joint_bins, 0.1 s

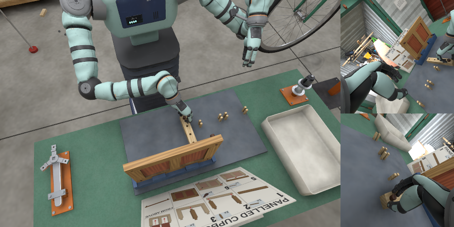R joints 57 20 -62 97 53 -87 76, 459 61 51, 0 -1 -100, 86 51 0, 21, tips 13 22 104, 20 55 105, 5 56 105. L joints 28 46 20 133 108 -129 62, 416 300 284, 18 -7 -98, -92 34 -20, 26, tips 13 -20 104, 20 -58 105, 6 -59 105. Torso joints 290. Base. Camera 814 -98 832, -44 12 -89, 29 96 -2

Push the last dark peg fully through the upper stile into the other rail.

128 128 128 128 128 128 128 41 128 128 128 128 128 128 128 128 128 128 128 128 128 128 128 128 80 128 128 128 128 128 128 128 128 128 128 128 128 128
